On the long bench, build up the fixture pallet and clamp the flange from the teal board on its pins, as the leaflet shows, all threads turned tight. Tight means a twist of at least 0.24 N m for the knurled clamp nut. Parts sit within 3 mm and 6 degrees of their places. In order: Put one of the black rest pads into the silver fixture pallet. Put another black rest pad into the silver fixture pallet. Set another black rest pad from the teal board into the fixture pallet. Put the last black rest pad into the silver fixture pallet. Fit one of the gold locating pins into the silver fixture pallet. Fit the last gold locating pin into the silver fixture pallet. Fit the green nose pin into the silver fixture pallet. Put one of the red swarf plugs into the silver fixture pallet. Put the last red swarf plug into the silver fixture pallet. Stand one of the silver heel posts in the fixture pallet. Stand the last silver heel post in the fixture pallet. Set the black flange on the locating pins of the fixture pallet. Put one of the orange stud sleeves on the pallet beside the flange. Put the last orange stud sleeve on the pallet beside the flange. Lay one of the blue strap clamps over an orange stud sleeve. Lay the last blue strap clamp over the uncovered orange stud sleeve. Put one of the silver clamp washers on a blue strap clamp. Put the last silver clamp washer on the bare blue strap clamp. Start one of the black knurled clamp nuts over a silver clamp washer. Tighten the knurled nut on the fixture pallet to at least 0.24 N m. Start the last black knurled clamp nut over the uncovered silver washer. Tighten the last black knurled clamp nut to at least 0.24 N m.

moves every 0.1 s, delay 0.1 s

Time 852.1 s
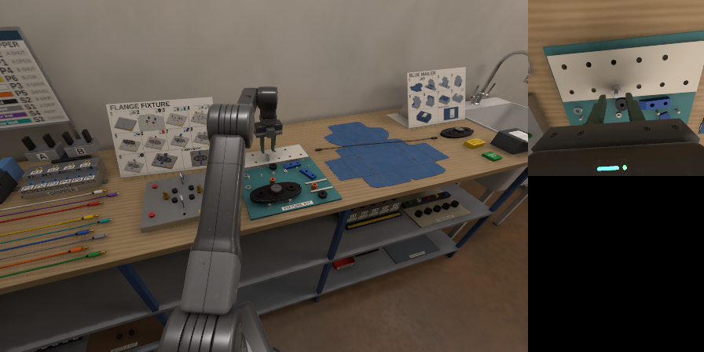C539 R505633464500600500596500529035e483558375

R500511499
R500516499
R500518499
R499514498
R499509499
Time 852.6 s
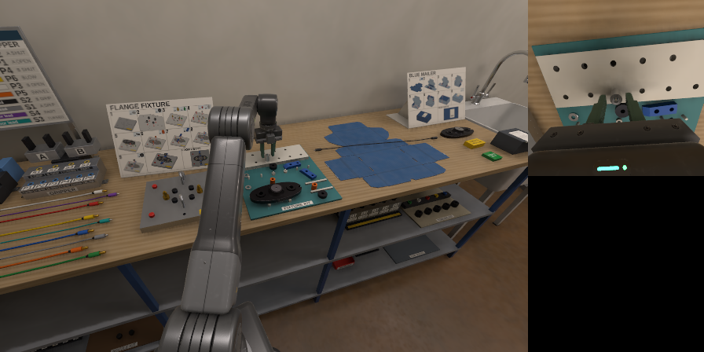C539 R505641464500600500596500529035e483560376

hold
hold
R500499498500500499475
hold
hold
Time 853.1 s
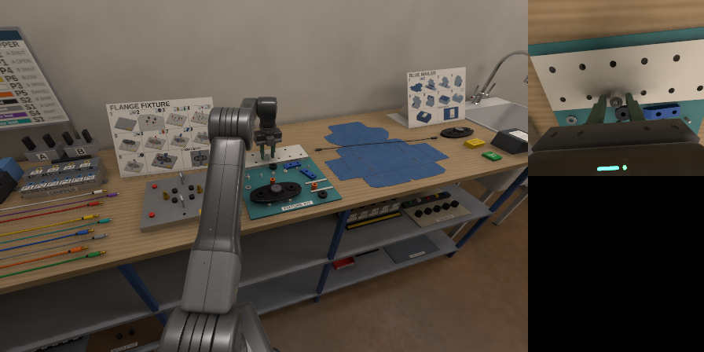C539 R505642464500600500596500529035e483560376

hold
hold
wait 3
R500489499
R499479498
R494471492
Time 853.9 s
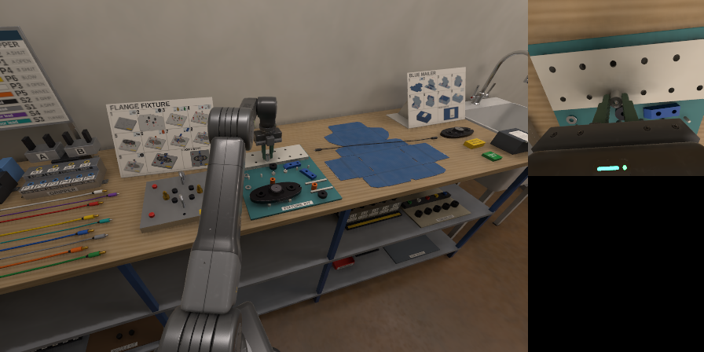C539 R505639464501600500596500529021e483559375

R486470484
R474475471
R465482460
R459488454
R458493453
